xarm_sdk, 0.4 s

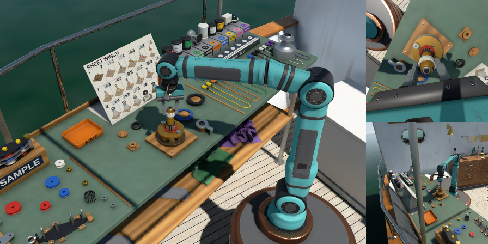R 487 371 166, 0 0 -100, 44 90 0, 41. Base. Camera -597 1037 1168, 64 -43 -64, -56 -83 0
arm.set_servo_cartesian([486.6, 370.9, 166.0, -179.8, -0.1, 153.9])
arm.set_gripper_position(313)
base.move(0.0, 0.0, 0.0)

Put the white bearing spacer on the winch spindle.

arm.set_servo_cartesian([486.8, 371.2, 120.8, -179.9, -0.1, 153.9])
arm.set_gripper_position(235)
